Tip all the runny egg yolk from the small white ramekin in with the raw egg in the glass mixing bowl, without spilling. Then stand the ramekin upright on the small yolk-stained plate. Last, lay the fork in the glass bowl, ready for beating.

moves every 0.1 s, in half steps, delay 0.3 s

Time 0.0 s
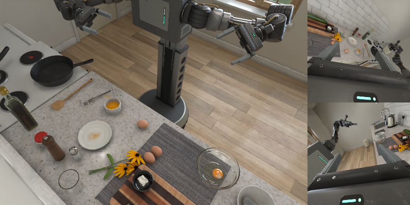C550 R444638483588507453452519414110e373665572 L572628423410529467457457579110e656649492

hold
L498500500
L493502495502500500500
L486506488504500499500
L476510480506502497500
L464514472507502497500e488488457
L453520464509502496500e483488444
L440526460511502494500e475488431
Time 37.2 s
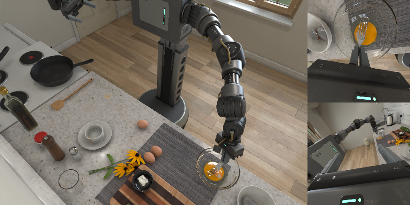C550 R420638508588507453452519414110e369662602 L580717347505597478458522588006e582637423

L500524502
L500516500
L500510500
hold
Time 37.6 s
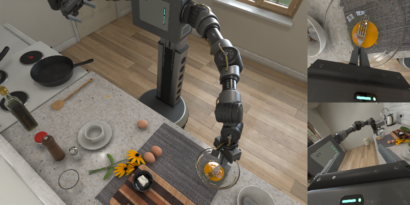C550 R420638508588507453452519414110e369662602 L581725347505597478458522588006e581643423

hold
hold
hold
hold
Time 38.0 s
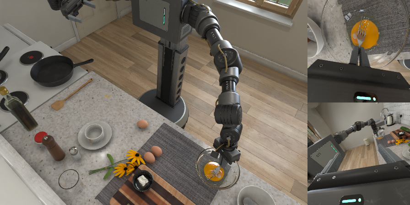C550 R420638508588507453452519414110e369662602 L581727347505597478458522588006e581645423

hold
L500500500500500500524
hold
hold
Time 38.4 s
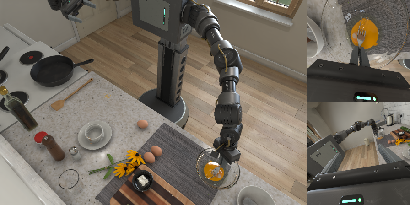C550 R420638508588507453452519414110e369662602 L581727347505597478458522588006e581644423

hold
hold
hold
L500492502
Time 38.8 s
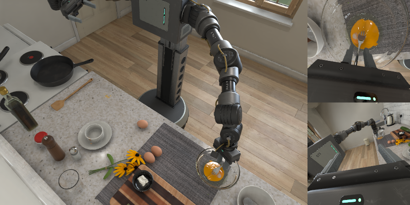C550 R420638508588507453452519414110e369662602 L581727347505597478458522588030e581645423

L498480502
L499456506
L500428510
L499408518
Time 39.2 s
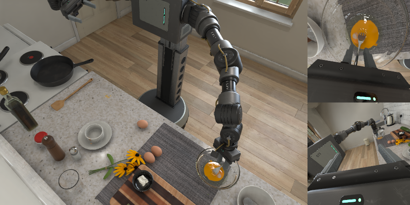C550 R420638508588507453452519414110e369662602 L581726347505597477458522588030e581644423

L497400529
L498404543500500500540
L496408554
L497418560502500500540
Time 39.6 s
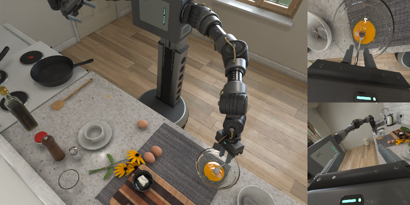C550 R420638508588507453452519414110e369662602 L580712349505597477458523588030e586636424

L499430559502500500540e550458529
L499448549502500500540e540462527
L498466535502500500533e526470521
L498482521
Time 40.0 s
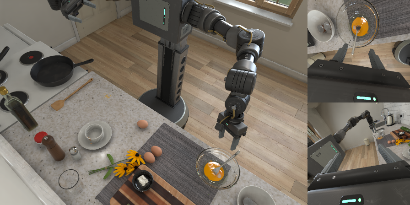C550 R421638508588507453452519414110e369662602 L580694359504597477458523588070e598626429

L500492508
hold
L500500500500500500500
hold
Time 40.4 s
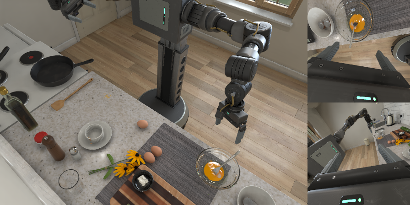C550 R420638508588507453452519414110e369662602 L579688366505597477458522588110e604620433

hold
hold
hold
hold
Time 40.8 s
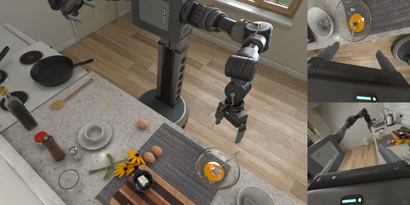C550 R420638508588507453452519414110e369662602 L579688366505597477458522588110e605620434

hold
hold
hold
hold
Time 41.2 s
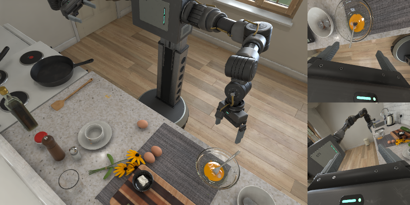C550 R420638508588507453452519414110e369662602 L579688366505597477458522588110e605620434

hold
hold
hold
hold
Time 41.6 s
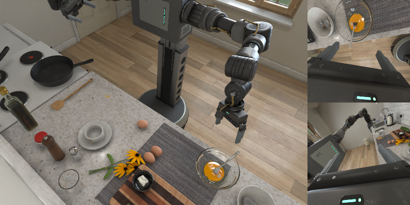C550 R420638508588507453452519414110e369662602 L579688366505597477458522588110e605620434

hold
hold
hold
hold
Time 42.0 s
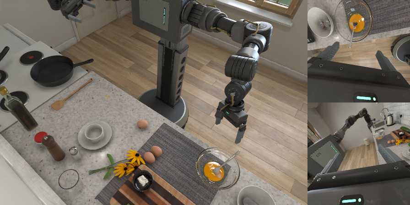C550 R420638508588507453452519414110e369662602 L579688366505597477458522588110e604620434

hold
hold
hold
hold
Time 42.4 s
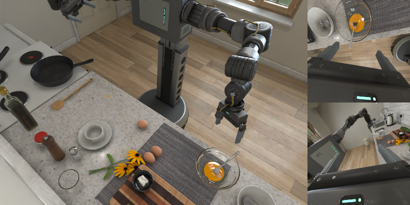C550 R420638508588507453452519414110e369662602 L579688366505597477458522588110e604620434

done
